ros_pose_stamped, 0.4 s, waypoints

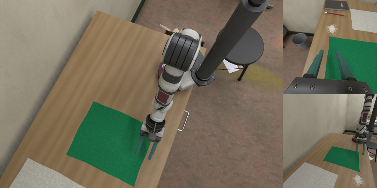R 284 283 80, 49 53 -69, 73 -69 -1, 42. Camera 296 300 927, -11 -28 -95, -92 38 -1
pose: {position: {x: 0.2835, y: 0.2833, z: 0.0804}, orientation: {x: -0.846, y: -0.363, z: -0.358, w: 0.157}}
gripper: {position: 0.0420}

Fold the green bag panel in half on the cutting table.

pose: {position: {x: 0.2856, y: 0.2886, z: 0.0450}, orientation: {x: -0.834, y: -0.339, z: -0.400, w: 0.171}}
gripper: {position: 0.0380}
